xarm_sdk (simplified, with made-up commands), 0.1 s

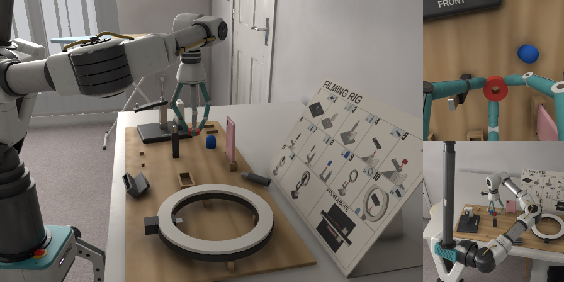R 614 2 89, 0 0 -100, 95 -32 0, 30, tips 0 -18 199, 20 12 199, -20 11 199. Base. Camera 707 -1001 476, -3 92 -39, 100 4 0
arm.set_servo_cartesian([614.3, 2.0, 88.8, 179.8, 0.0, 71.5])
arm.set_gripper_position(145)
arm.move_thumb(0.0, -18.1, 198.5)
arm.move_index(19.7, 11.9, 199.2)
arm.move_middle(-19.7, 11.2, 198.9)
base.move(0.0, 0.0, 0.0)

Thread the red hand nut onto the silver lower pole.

arm.set_servo_cartesian([586.5, 41.2, 130.0, 179.9, 0.0, 90.4])
arm.set_gripper_position(74)
arm.move_thumb(0.0, -5.8, 194.7)
arm.move_index(2.5, 1.4, 192.7)
arm.move_middle(-2.3, 2.6, 192.9)
base.move(0.1, 0.0, 0.0)
